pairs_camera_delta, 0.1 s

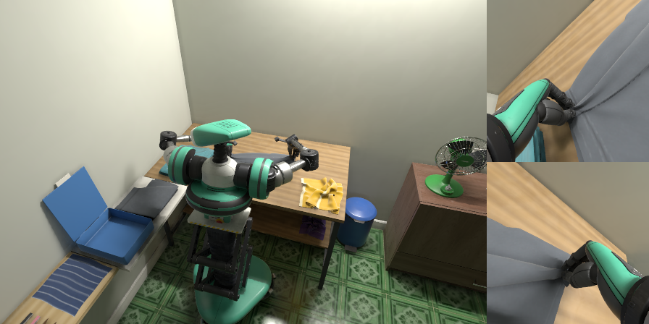R 331 -40 1985, 1 81 58, 38 -55 75, 0, tips 15 40 124, 20 52 126, 4 51 126, -12 47 122, -28 49 110. L -102 -46 2025, 1 82 58, -35 54 -76, 1, tips 16 -38 125, 22 -54 127, 5 -54 126, -13 -47 122, -28 -49 109. Base. Camera 1238, -3 -79 -61

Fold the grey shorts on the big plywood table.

R: position x=+2 y=+1 z=+6 rotation rx=+0.1 ry=+0.0 rz=-0.3 thumb thumb_x=+6 thumb_y=+35 thumb_z=-18 index index_x=-1 index_y=-21 index_z=-10 middle middle_x=+1 middle_y=-9 middle_z=-5 ring ring_x=+0 ring_y=+0 ring_z=+0 little little_x=+0 little_y=+1 little_z=+0 | L: position x=+0 y=+0 z=+3 rotation rx=+0.1 ry=+0.0 rz=-0.1 grip=-1 thumb thumb_x=+4 thumb_y=-38 thumb_z=-21 index index_x=-4 index_y=+24 index_z=-11 middle middle_x=+0 middle_y=+11 middle_z=-6 ring ring_x=+0 ring_y=+1 ring_z=+0 little little_x=+0 little_y=+0 little_z=+0 | base forward=+0 left=+0 turn_left=+0.0
